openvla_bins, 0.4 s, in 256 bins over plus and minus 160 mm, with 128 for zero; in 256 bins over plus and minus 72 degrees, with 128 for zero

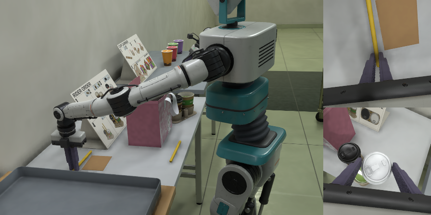R 111 -183 2025, -54 81 24, -11 -34 93, 85. L -359 250 1523, 6 91 42, 97 5 -24, 10. Base. Camera 775, -5 -93 -36

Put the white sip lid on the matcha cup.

152 134 178 128 133 129 169 128 128 128 128 128 128 16 128 128 128
